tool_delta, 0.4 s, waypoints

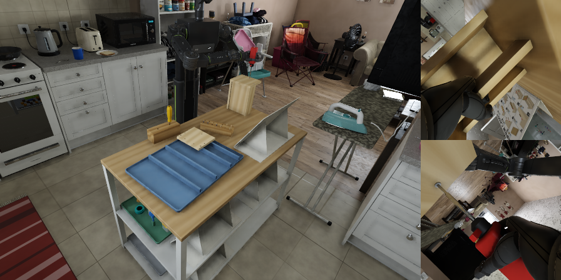R 362 472 1698, 98 3 -17, 17 9 98, 30, tips 9 -1 106, 22 45 100, 4 38 100, -12 40 99, -25 49 90. L 366 732 1655, 61 6 -79, 79 -13 60, 0, tips 4 -42 98, 17 -36 56, 5 -34 56, -7 -31 55, -22 -86 87. Base. Camera 1646, 4 57 82, 100 -7 0

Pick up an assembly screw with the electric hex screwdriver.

R510498503504499501485t500524502i495486493m501493495r504491494l505492497 L502500502496501500501t501495498i499499491m500498492r502499490l501503501 B500500500
